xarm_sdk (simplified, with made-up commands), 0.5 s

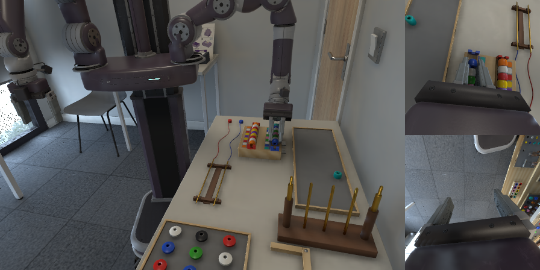R 316 -266 203, 0 0 -100, 0 100 0, 94. L 276 481 60, 68 -18 -71, -25 -97 1, 21. Base. Camera 1039 290 519, -87 -6 -49, -3 100 -8
right.set_servo_cartesian([316.4, -265.8, 203.5, -180.0, -0.1, -180.0])
right.set_gripper_position(850)
left.set_servo_cartesian([275.6, 480.7, 59.8, 179.2, -45.0, -13.7])
left.set_gripper_position(190)
base.move(0.0, 0.0, 0.0)

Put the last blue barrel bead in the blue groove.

right.set_servo_cartesian([316.4, -265.5, 203.6, -180.0, -0.1, -180.0])
left.set_servo_cartesian([273.8, 481.1, 59.6, 179.2, -44.9, -13.7])
left.set_gripper_position(325)
